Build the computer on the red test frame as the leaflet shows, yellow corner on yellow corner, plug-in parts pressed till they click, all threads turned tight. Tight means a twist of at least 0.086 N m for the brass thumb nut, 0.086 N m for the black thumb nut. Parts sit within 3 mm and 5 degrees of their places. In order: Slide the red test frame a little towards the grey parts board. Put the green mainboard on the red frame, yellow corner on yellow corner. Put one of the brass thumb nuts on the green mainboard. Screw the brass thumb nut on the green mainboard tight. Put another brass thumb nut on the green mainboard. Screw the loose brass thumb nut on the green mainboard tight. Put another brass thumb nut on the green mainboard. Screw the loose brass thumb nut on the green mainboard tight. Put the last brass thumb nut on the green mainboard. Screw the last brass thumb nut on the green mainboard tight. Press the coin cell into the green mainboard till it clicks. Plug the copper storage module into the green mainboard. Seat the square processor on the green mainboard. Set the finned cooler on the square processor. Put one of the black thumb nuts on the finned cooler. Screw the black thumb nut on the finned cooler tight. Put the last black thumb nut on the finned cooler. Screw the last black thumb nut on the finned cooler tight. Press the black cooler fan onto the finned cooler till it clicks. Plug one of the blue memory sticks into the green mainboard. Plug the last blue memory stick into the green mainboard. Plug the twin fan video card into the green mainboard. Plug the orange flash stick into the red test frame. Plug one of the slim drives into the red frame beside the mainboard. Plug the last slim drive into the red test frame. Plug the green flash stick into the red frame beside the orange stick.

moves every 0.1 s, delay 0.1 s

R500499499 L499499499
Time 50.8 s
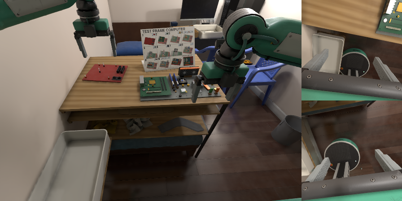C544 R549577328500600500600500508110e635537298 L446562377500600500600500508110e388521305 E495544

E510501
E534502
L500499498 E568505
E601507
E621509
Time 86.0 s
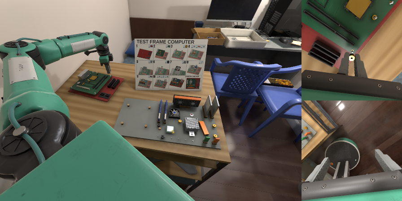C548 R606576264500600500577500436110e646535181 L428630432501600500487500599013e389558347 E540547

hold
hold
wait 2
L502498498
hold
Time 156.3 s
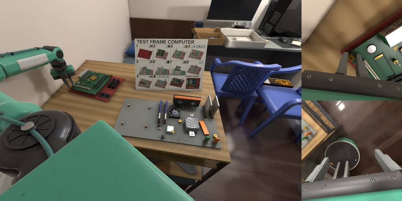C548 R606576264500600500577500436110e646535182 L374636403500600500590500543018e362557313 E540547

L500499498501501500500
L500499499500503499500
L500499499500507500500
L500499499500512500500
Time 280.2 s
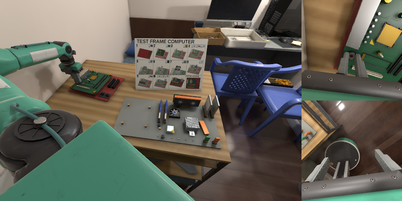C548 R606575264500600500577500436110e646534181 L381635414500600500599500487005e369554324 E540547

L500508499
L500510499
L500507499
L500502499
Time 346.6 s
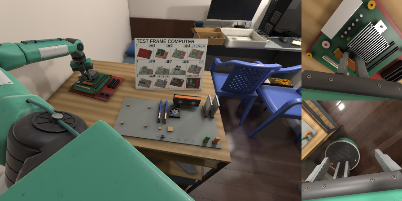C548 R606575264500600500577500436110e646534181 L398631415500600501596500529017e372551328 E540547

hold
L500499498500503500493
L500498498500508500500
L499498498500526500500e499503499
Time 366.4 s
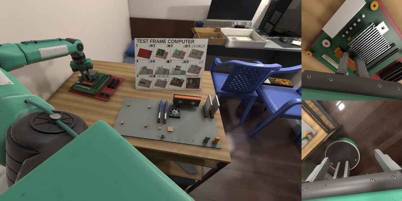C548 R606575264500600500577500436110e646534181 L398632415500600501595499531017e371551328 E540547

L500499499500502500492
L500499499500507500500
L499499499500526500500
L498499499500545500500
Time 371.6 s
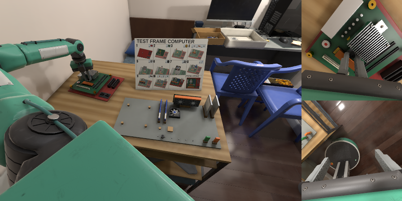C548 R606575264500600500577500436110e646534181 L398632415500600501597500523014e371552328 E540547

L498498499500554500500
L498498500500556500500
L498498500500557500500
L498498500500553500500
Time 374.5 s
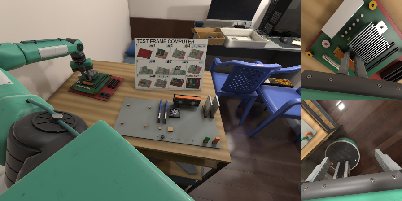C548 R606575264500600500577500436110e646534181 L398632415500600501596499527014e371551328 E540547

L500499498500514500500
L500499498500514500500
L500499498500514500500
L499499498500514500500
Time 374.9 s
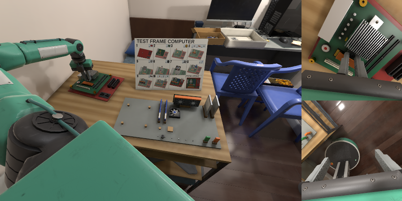C548 R606575264500600500577500436110e646534181 L398632415500600501600499509014e371550328 E540547

L499499498500514500500
L499499499500513500500
L500499499500509500500
hold
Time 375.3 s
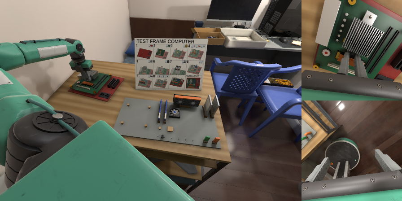C548 R606575264500600500577500436110e646534181 L397632415501600501599499490013e371550328 E540547

hold
hold
L500499499500506500500
L500499499500513500500
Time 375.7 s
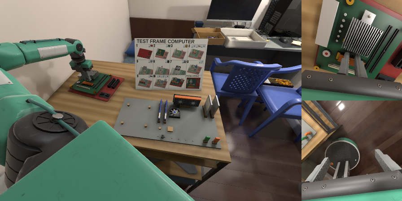C548 R606575264500600500577500436110e646534181 L397632415501600501599499485013e371550328 E540547

L500499499500515500500
L500499499500514500500
L500499499500514500500
L500499499500513500500
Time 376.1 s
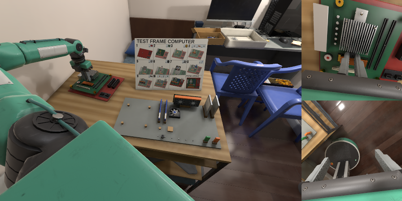C548 R606575264500600500577500436110e646534181 L397632415501600501595499468013e371550328 E540547

L500499499500509500500
hold
hold
L500499499500506500500e499505499
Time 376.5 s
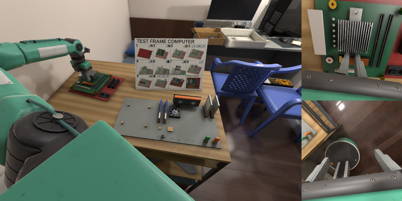C548 R606575264500600500577500436110e646534182 L397632415501600501591499458013e372550328 E540547

L500499499500513500500
L500499499500516500500
L500499499500515500500
L500499499500514500500
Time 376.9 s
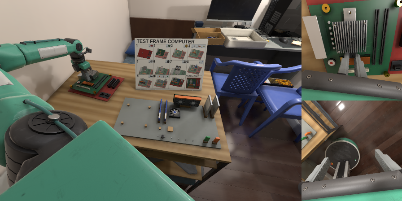C548 R606575264500600500577500436110e646534181 L397632415501600500583500444013e371552328 E540547

L500499499500513500500
L500499499500509500500
hold
hold
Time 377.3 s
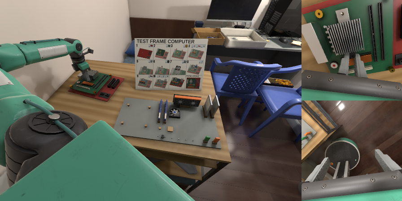C548 R606575264500600500577500436110e646534181 L396632415501600500574500433013e371552328 E540547

L501499499500500500510
L501498499500500500504
hold
hold
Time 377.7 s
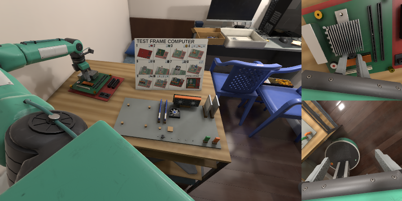C548 R606575264500600500577500436110e646534181 L397632415501600500574500432017e371552328 E540547

hold
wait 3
L500489498
L500480498
L503479496
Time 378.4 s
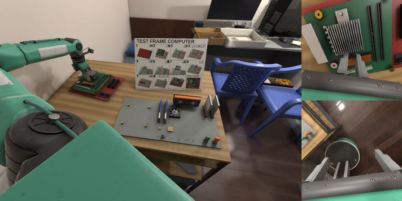C548 R606575264500600500577500436110e646534181 L397630415501600500574499432017e371551328 E540547

L509483492501499500500
L520488483500496500500
L531492475500494500500
L541495467500492500500
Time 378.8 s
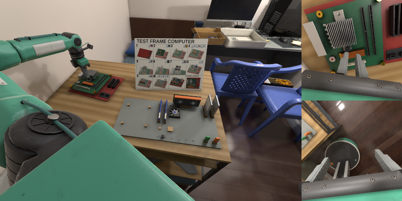C548 R606575264500600500577500436110e646534181 L402623410501600500576500435017e369548324 E540547

L546496461500491500500
L549497459500491499500
L550498459500490499500
L550499459500490500500e501503502
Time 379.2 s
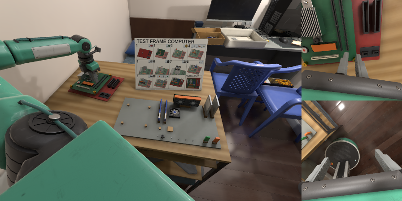C548 R606575264500600500577500436110e646534182 L419622397500600501583500444017e367546321 E540547

L550500459499490500500e502508506
L550500459499491499500
L550500459499491499500
L551501458500490500500
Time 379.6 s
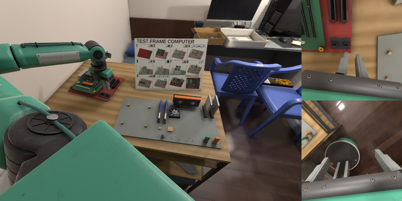C548 R606575264500600500577500436110e646534182 L439622381500600501590500456017e368548323 E540547

L550501459500490500500
L549502460500491499500
L549502459499491499500
L549502459499490500500
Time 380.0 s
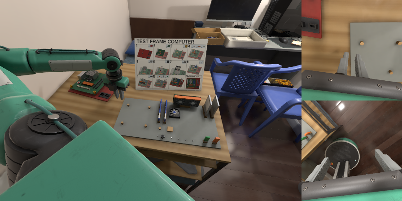C547 R606576264500600500577500436110e646534182 L463624362500600501596500471017e376556335 E540547

L550502459499490500500
L550503460500490500500
L549504459500490499500
L549504459500491499500e557532535
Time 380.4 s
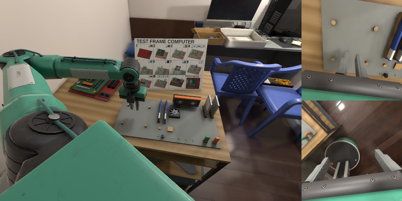C548 R606576264500600500577500436110e646534182 L481625347499600501599501483017e388566347 E540547

L548505460500491500500
L546506462500491500500
L541507465500492500500
L531507473500494499500
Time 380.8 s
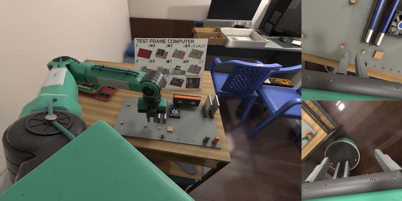C548 R606575264500600500577500436110e645534182 L501627331500600501600501496017e413580360 E540547

L521507482500496499500
L509505491
L502502497499499500500
hold
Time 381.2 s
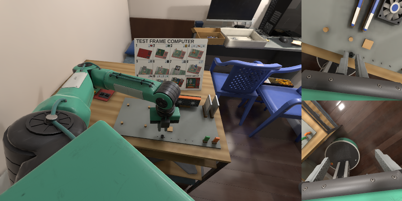C548 R606575264500600500577500436110e645534181 L511630323500600501600500503017e428587363 E540547

hold
hold
L500499499
L500503497500500499506
L500510494
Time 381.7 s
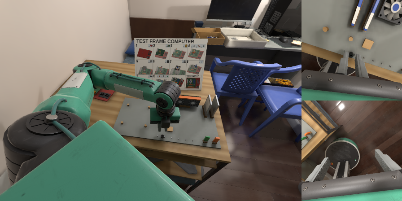C548 R606575264500600500577500436110e645534181 L511630323500600500600500503017e428587363 E540547

L499515494
L499516496
L499513499
L499510499
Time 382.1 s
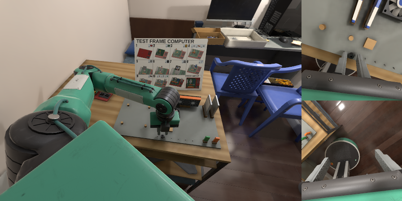C548 R606575264500600500577500436110e645534181 L511635321500600500600500503023e428590362 E540547

L499507500
L500504500
L500502499
hold
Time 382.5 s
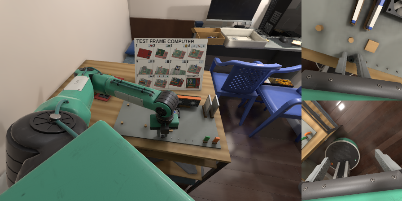C548 R606575264500600500577500436110e645534181 L511639321500600500600500503023e427592361 E540547

hold
L499500499500500500477
hold
hold
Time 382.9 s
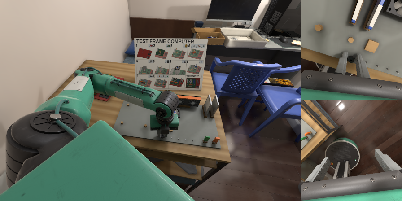C547 R606575264500600500577500436110e645534182 L511639321500600500600500503013e427592361 E540547

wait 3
L499492501
L497484503
L489480511500499500500
L479482522500498500500
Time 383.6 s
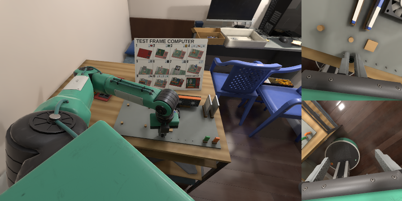C548 R606575264500600500577500436110e645534181 L511636322500600500600500503013e427590361 E540547

L468483533500498500500e452468492
L460485542500497500500
L457486546501497500500
L456488546501497500500
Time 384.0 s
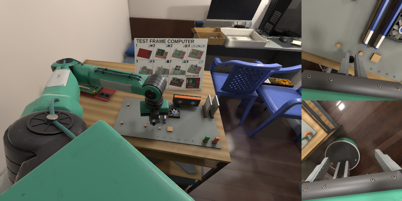C548 R606575264500600500577500436110e645534181 L499629335501600500600499506013e408578358 E540547

L456489547500497500500
L456491548500497501500
L455491548501497501500
L456491547501497500500
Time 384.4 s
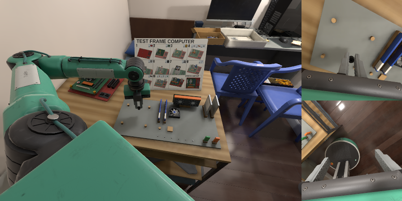C547 R606575264500600500577500436110e646534182 L481625355500600500599500511013e388566346 E540547

L456492547501497500500
L456493547500497500500
L456493547500497500500
L456493547501497501500
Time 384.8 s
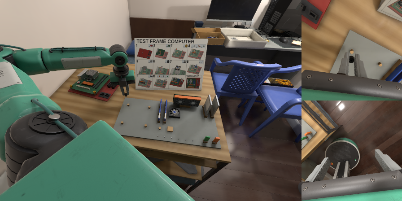C547 R606575264500600500577500436110e646534182 L462622375501600500599499515013e377557336 E540547

L456494547501497501500
L456495547501497500500
L456495547501497500500
L456495547501497501500
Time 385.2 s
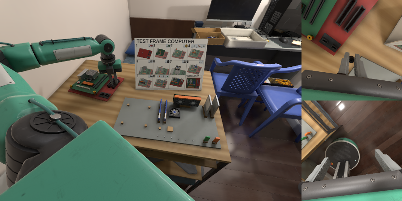C548 R606575264500600500577500436110e646534182 L444620395501600500598499519013e374554333 E540547

L456496546501497501500
L456497547501497501500
L457498547501497501500
L458498546501497501500
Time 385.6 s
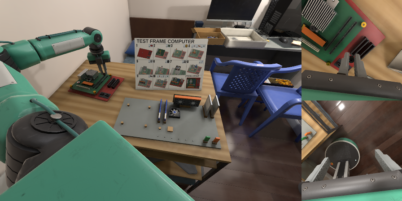C548 R606575264500600500577500436110e646534181 L425618415501600500597499523013e376556335 E540547

L460500543501497501500
L464503539e522515522
L474506528500498501500e521511519
L485508517
